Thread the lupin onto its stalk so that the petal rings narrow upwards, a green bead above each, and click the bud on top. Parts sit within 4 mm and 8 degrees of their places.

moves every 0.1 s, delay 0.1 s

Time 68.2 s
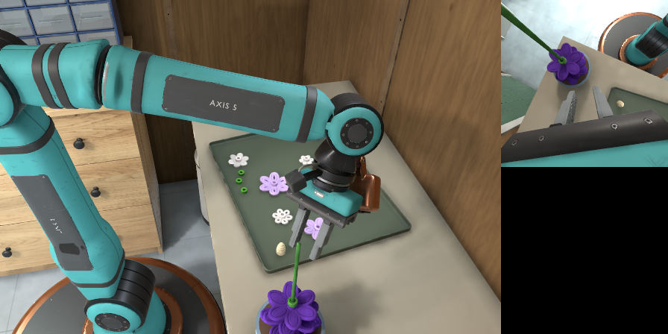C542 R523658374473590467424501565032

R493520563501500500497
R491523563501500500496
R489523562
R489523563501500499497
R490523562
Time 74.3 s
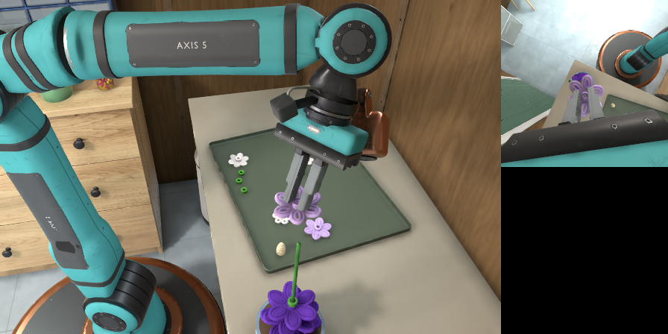C542 R516617359473591468424501565014

R499499500
R499499498
R499500490
R498501481
R498502472
R498503468
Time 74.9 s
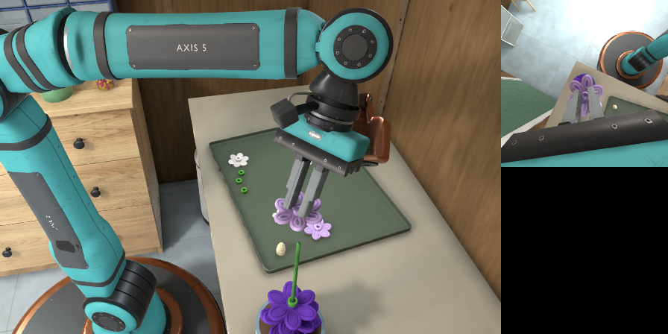C542 R516617354473591468424501565014

R499507475
R499510485
R499513494
R498515499
R498523500
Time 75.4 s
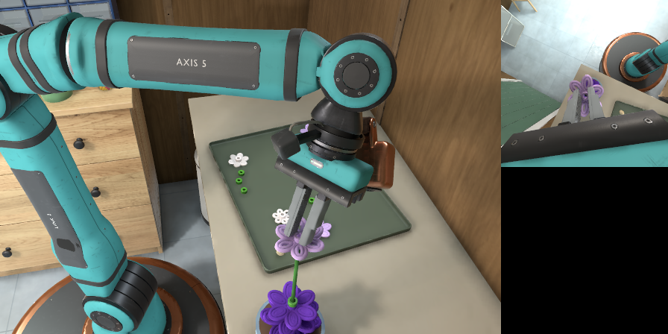C542 R516622347473591468424501565014

R499534501
R499545500
R499552500
R499555500
R499555501
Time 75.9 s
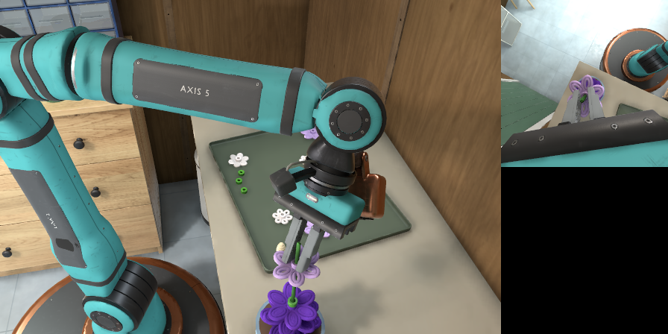C542 R516641347473591467424501565014

R499549501
R499541501
R499528500
R499516500
R499507500
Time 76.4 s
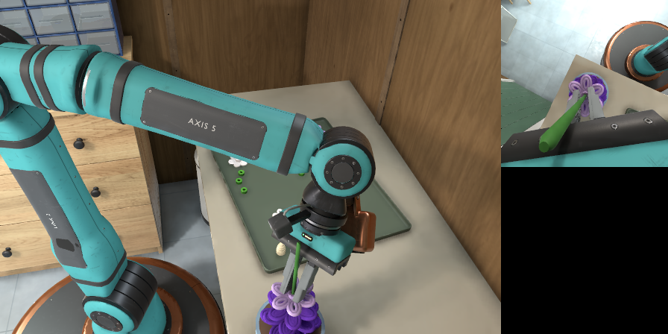C542 R516658347473591467424501565014

R499502500500500499511
hold
hold
hold
hold
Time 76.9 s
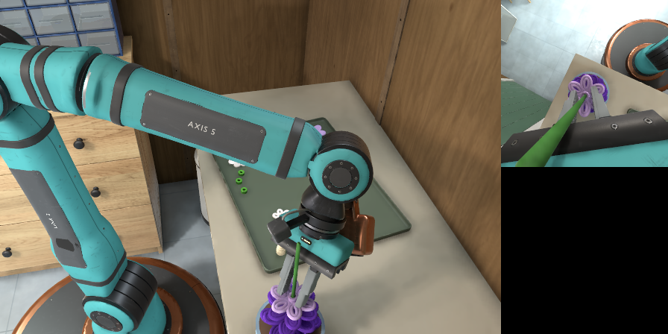C542 R516658347474591467424501565025

hold
R499494506500500500507
R501488513
R508484526
R514484538
R520489550
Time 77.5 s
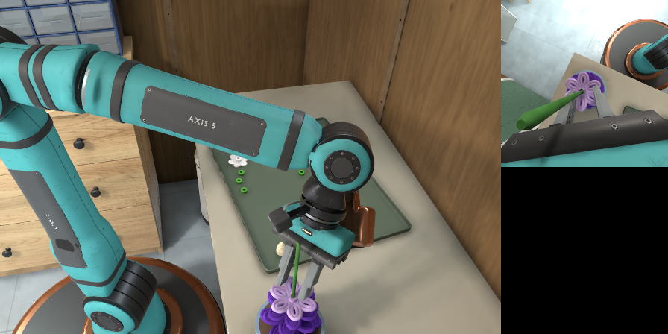C542 R517655352474591467424501565032

R521496557
R519506561
R516515562
R512523562
R510528561501500500497
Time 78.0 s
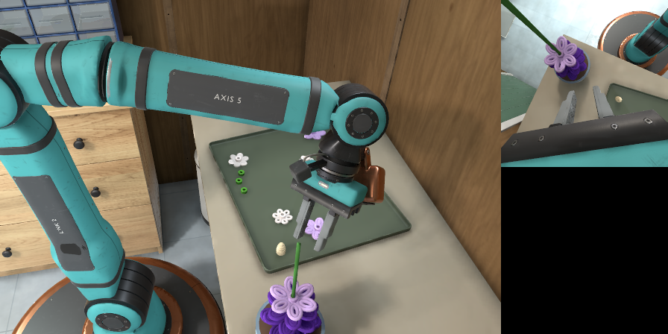C542 R526656376474591467424502565032

R509531560501500500496
R508532559
R508532559501500500497
R508532559
R508531559
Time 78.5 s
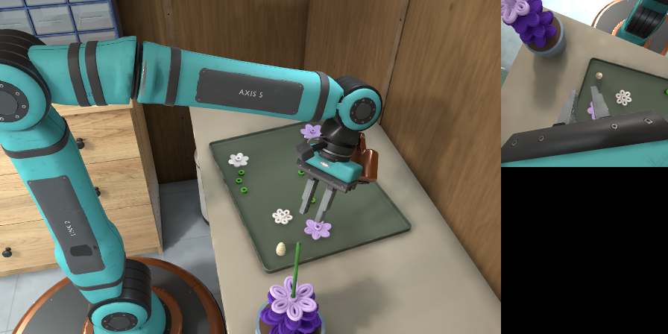C542 R530669402473590466424502565025

R509532559
R509530557
R508529553
R506523543
R503516530
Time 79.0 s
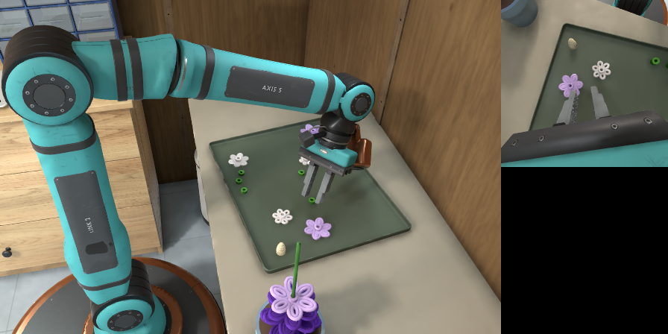C542 R534682426474590467424502565025

R501508516
R500503507
hold
hold
hold
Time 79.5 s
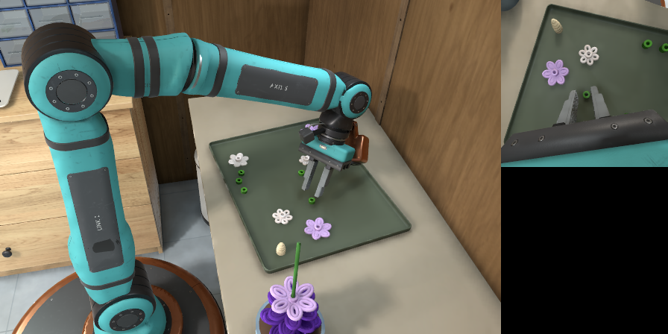C542 R535685432473591467424501565025

R500505499500500500497
R499511499500500500496
R499516499
R499516499
R499513499
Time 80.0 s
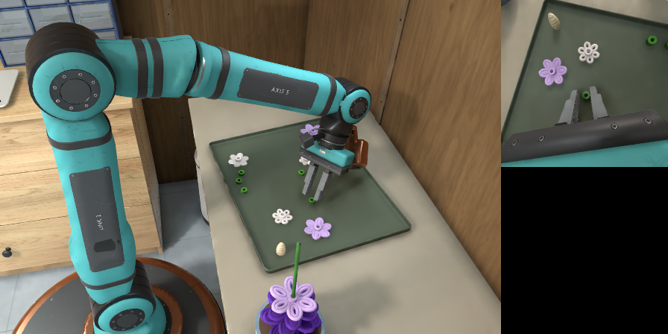C542 R535690432473591467424501565021

R500510500
R499505500
hold
hold
R499499499500500500497
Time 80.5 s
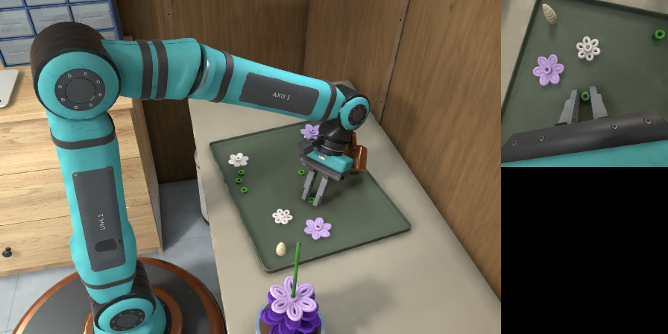C542 R535693432473591467424501565021

R499499499500500500496
hold
R500499500500500500497
hold
hold
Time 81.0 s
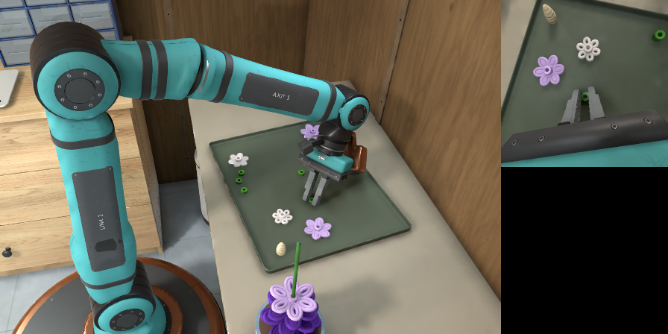C542 R535693432473591467424501565015

R499499500
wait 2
R499489499
R499477498
R497461491
R495452482
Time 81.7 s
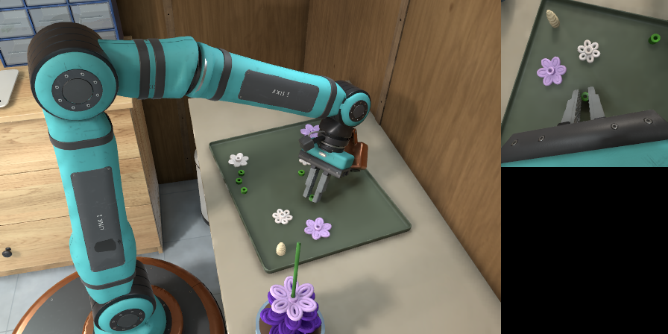C542 R535687431473591467424501565015

R492449469
R490450459
R489453452
R488454450
R488454450
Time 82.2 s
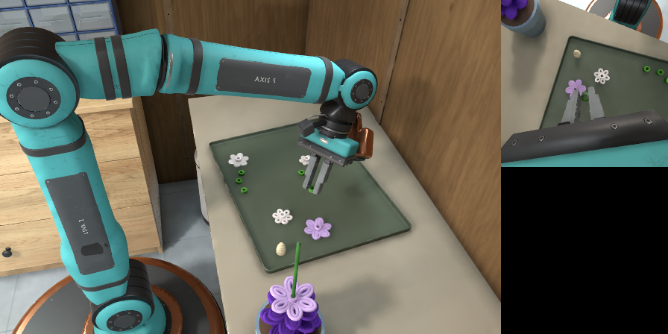C542 R531666415473591468424501565015

R488454450
R488454450
R488454449
R488454449
R488454449
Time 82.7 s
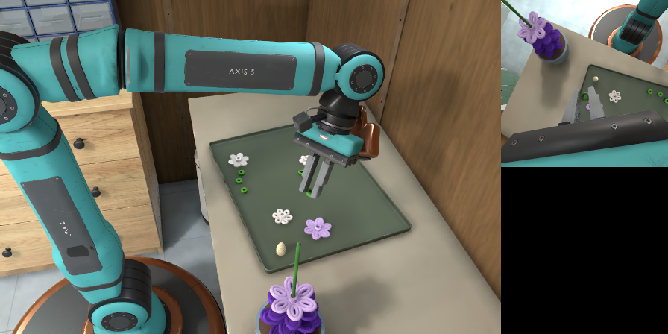C542 R526647393473591468424501565015

R488454450
R488454449
R488456448
R487457447
R487462447
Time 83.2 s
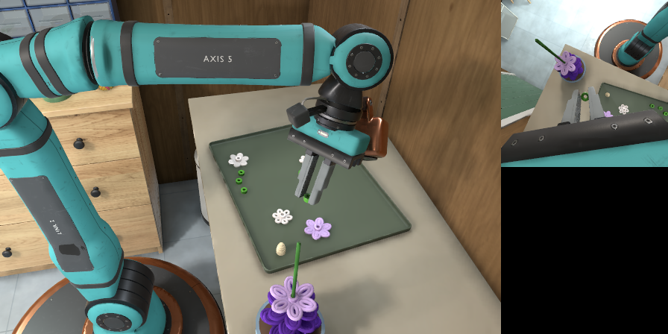C542 R521628371473591468424500565015

R488467448
R490476457499500500500
R492484468
R495492482
hold
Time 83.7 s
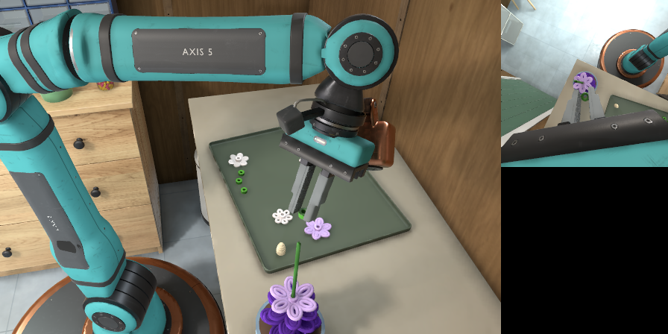C542 R517619355473591468424501565015

hold
hold
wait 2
R497500491
R494502483
R493506479
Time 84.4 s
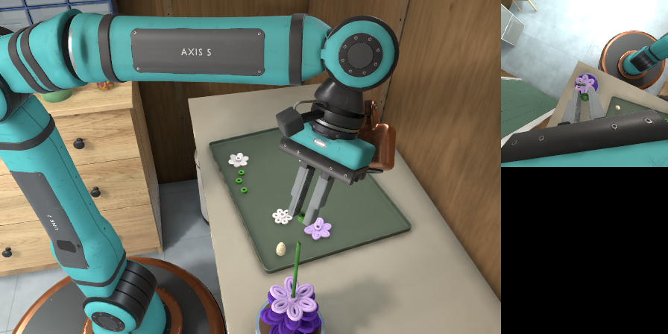C542 R517619353473591467424501565015

R494509482
R497511490
R498513495
R499518499
R499525500
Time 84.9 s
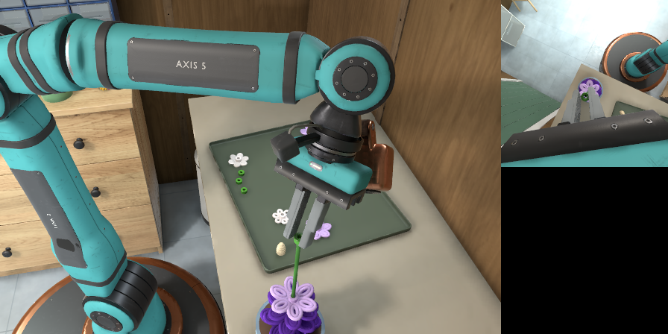C542 R516623347473591467424501565015

R499536501
R499547501
R498554501
R498555500
R498549500
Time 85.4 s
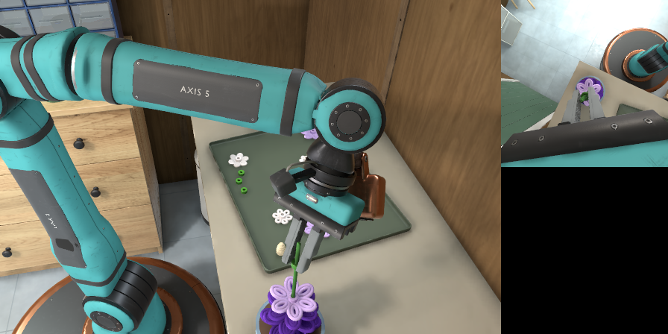C542 R516641347473590467424501565015

R499541500
R499528501
R499517501
hold
R499502500500500500510
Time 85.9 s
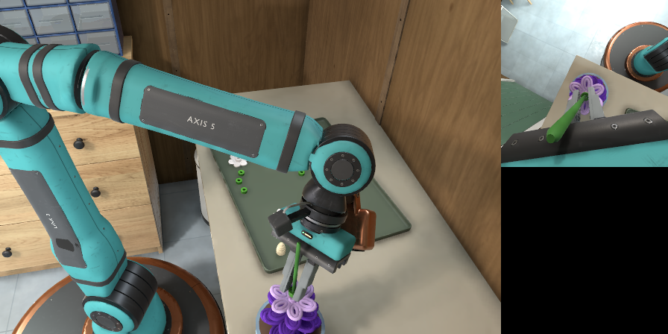C542 R515656347473591467424501565015

hold
hold
hold
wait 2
R500494506500500499507
R502488513
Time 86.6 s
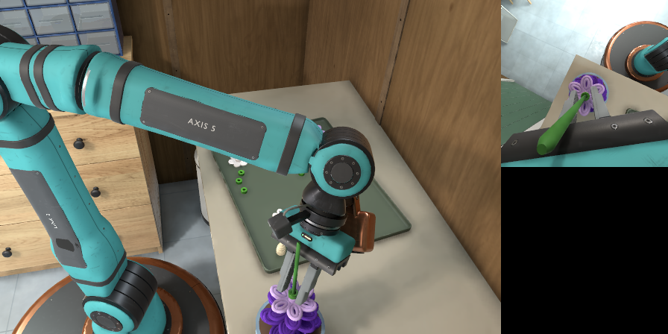C542 R516656347473590467424501565027

R508484527
R515484539
R520487552
R521492560
R518500565
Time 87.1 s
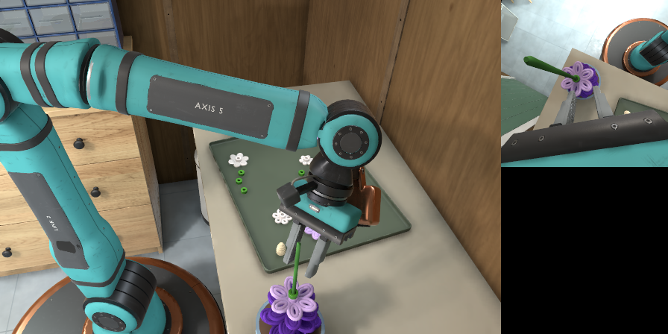C542 R521651361474591467424502565032

R515507566
R512512566501500500500
R509515567501500500497
R508517567
R507517567501501500497
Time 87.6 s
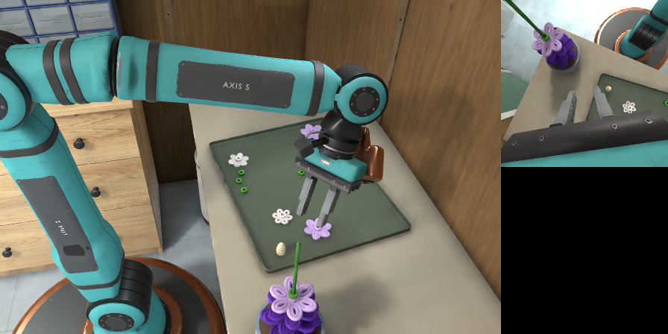C542 R527655389474590466424502565029

R508518567
R508518567
R508518567501500500500
R508517566
R508517566
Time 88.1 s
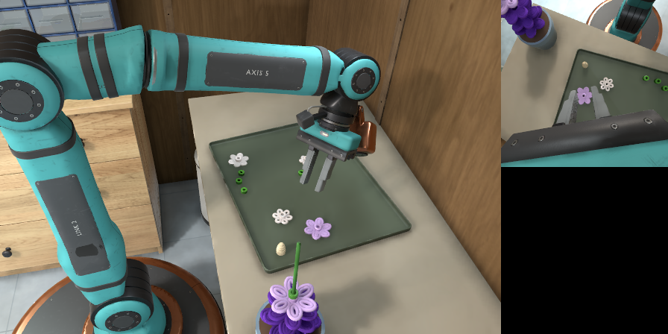C542 R531662418473590466424502565026

R508518566
R508518567
R509518567
R509518567
R509518566
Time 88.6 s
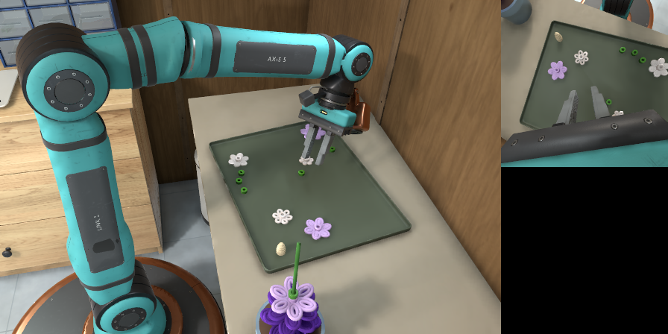C542 R535670446473590466424502565026

R508517566
R508518566
R508518566
R509518566
R508517564
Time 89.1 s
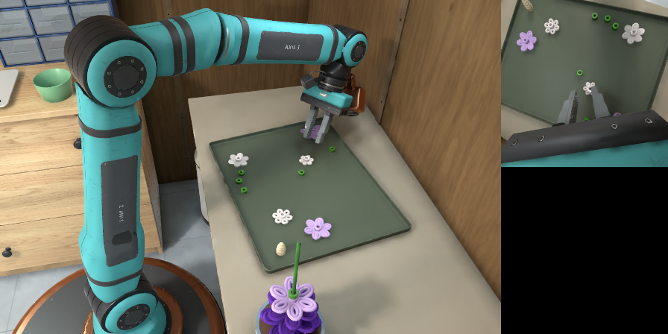C542 R539678474474590467424502565026

R508515559
R506512547
R504509533
R502504518
R501501507
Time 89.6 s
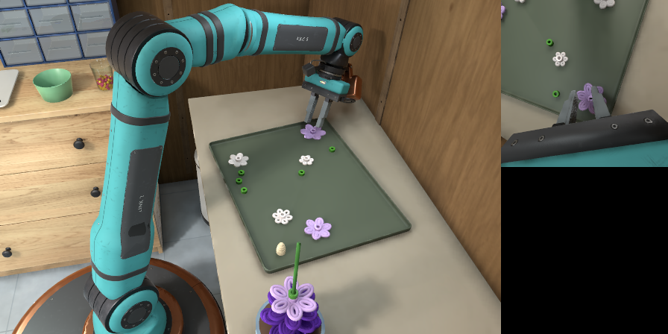C542 R542684495473590467424501565026

hold
hold
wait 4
R500498498
hold
hold
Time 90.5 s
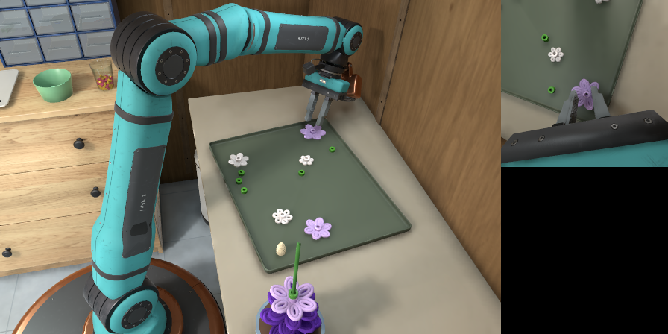C542 R542684496473591467424501565026

hold
R499505499500500500497
R499511498500500500496
R499516498
R499516499
R499513499
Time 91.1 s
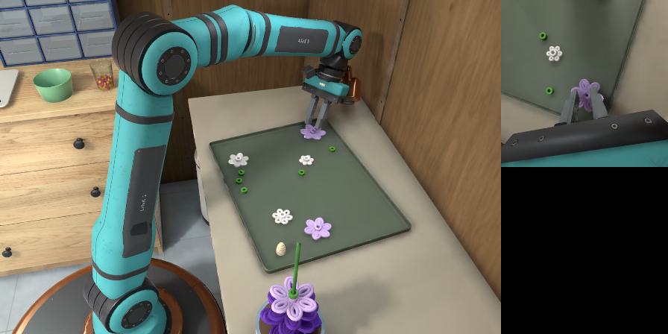C542 R542688496473591467424501565022

R499510499
R500505499
hold
hold
R500498499500500500497
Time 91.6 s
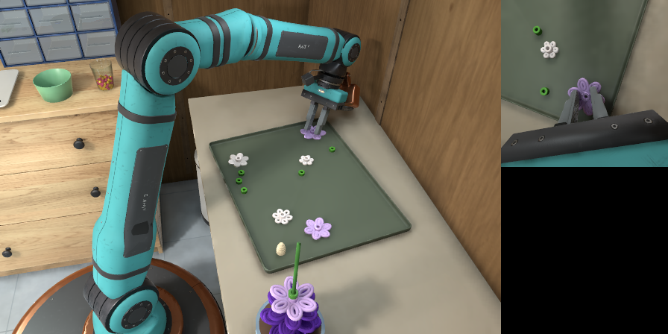C542 R542692496473591467424501565022

R499499499500500500496
hold
R499499499501500500497
hold
hold
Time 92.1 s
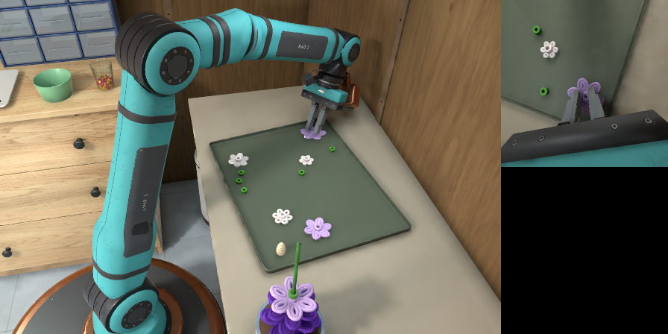C542 R542692496473591467424501565015

hold
hold
R500488498
R499476497
R498463488
R496457477
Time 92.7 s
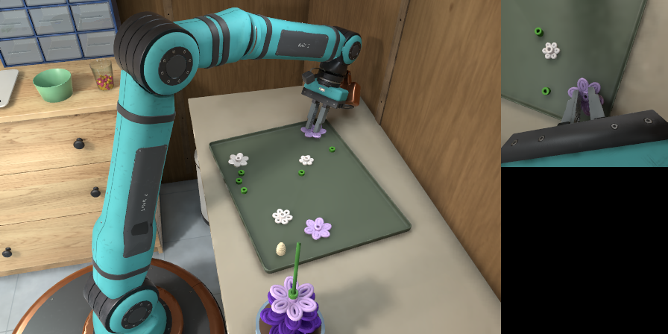C542 R542687496473591468424501565015

R493458460500499500500
R491462448
R489467439499498500500
R488469436
R488470436500498500500
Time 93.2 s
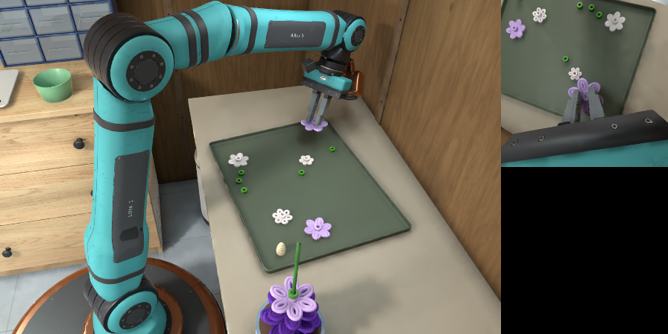C542 R539671477474591467423501564015

R488469436
R489469436500498500497
R488469436499498500496
R489469436499498500509
R488469436
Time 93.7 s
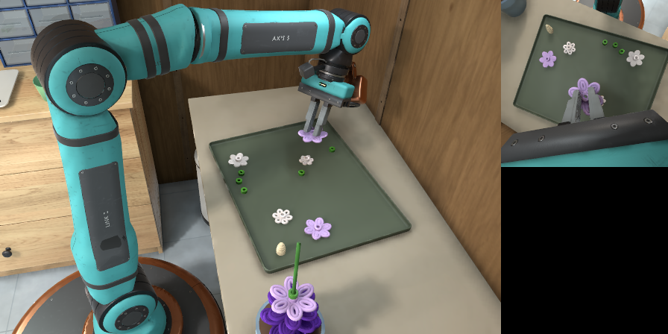C542 R534659450474591467422501562014

R489469436499499500497
R489470437499498500509
R488469437
R488469436
R488469436500498500500
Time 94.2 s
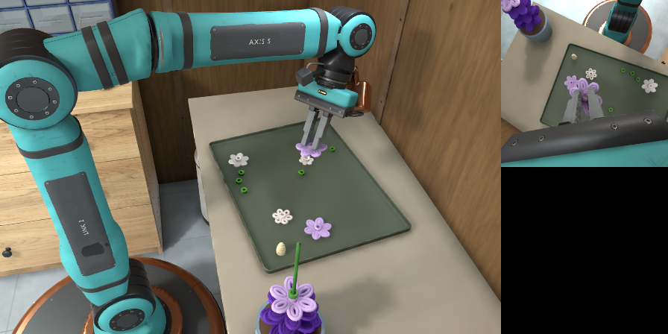C542 R529646423475591466420500560014

R489469436
R489469437499498500500
R489469436499498499500
R489469436
R488469436499498500500
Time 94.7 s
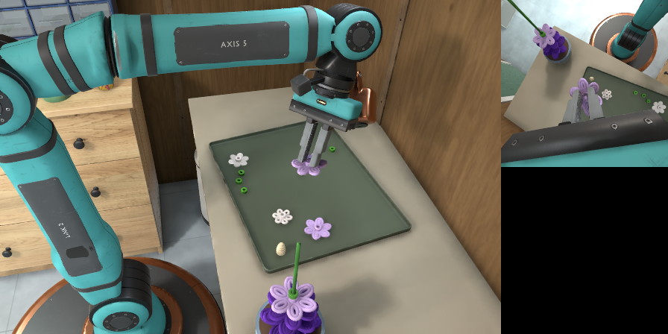C542 R525633396476591466419501559014

R488470436
R488470436499498500500
R489472438
R490475441
R492481452
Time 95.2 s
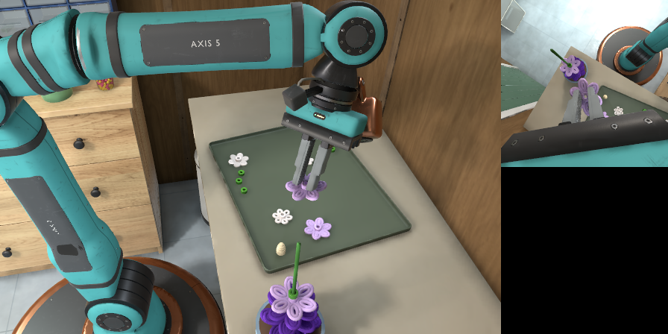C542 R520621369477591466418501557013

R494487465
R496492480
hold
hold
hold
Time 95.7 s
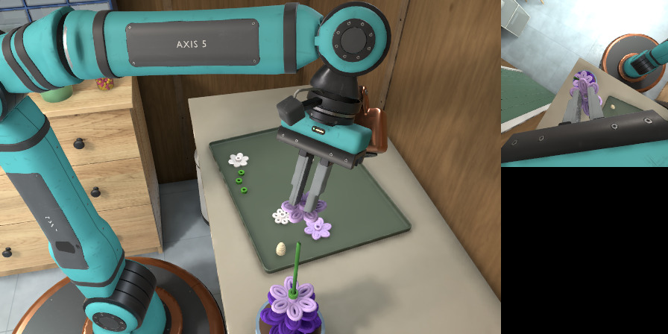C542 R518617358477591465418501557013

hold
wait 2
R499500501
hold
hold
R498499501
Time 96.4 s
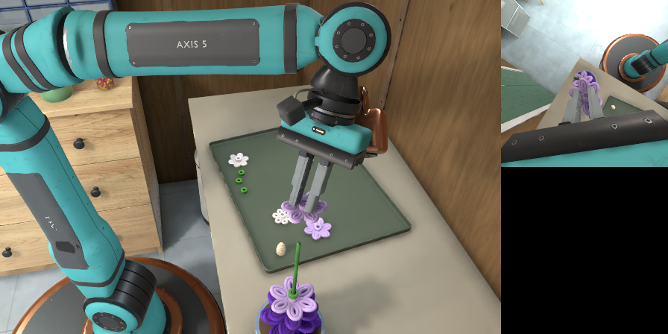C542 R518617358477591465418501557014

hold
hold
R497499491500500500510
R495500482
R493501473
R493502470
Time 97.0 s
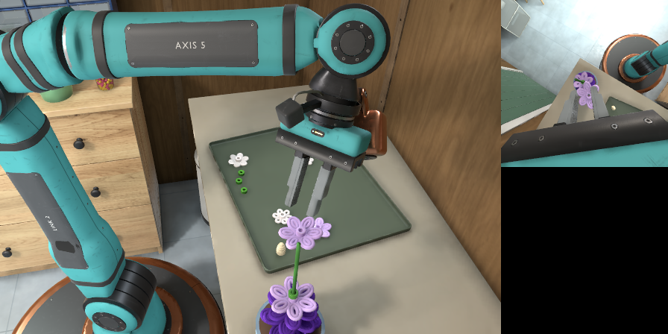C542 R517617355477591465418501557024

R494506476
R496509484499500500497
R497512493499500500496
R498513498
R498518500500500500497
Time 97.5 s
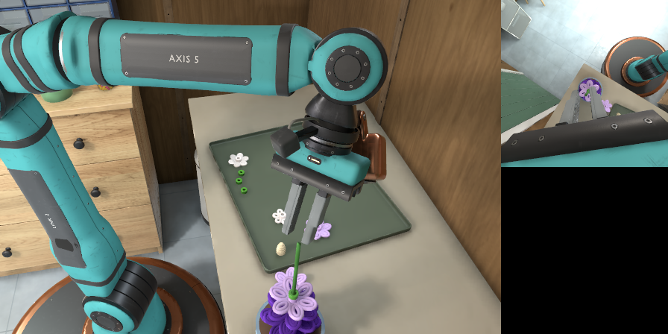C542 R515621347477591465418501557020

R499525501
R499535500500499500497
R499544500
R499550500
R499551501
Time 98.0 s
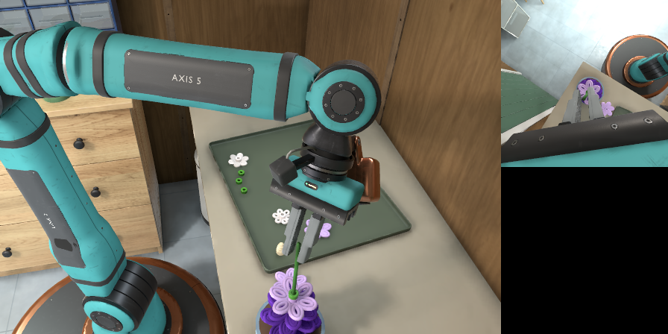C542 R515635347477590464417501556014

R499545501
R499536501
R499523500
R499513500
R499505500
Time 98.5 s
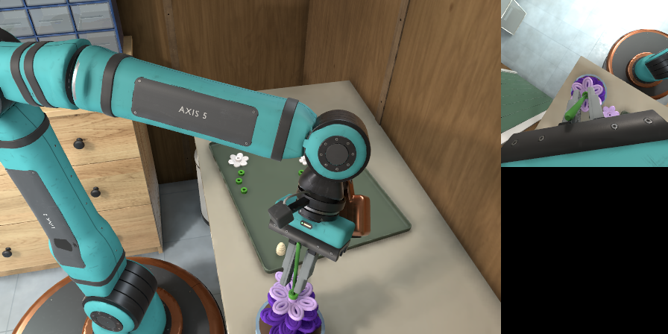C542 R516651347477590464417501556014

R498502500500500499511
hold
hold
hold
hold
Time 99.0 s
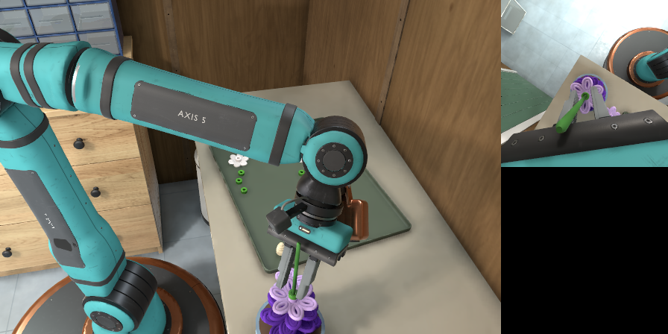C542 R515653347477591464417501556025

hold
R499494505500500500507
R500489512
R504485524
R509485535
R513491544
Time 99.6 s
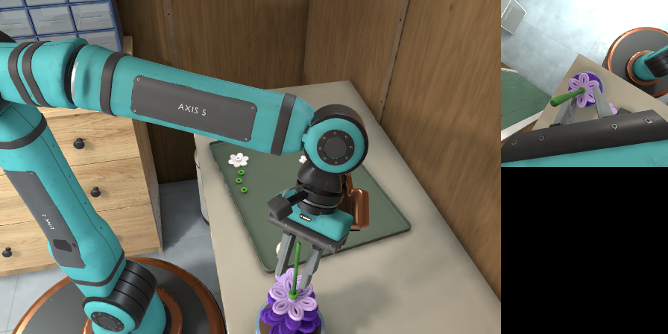C542 R517649353477591464417502556032

R513500547
R509516542
R505529533
R500542523
R496547515501501500497
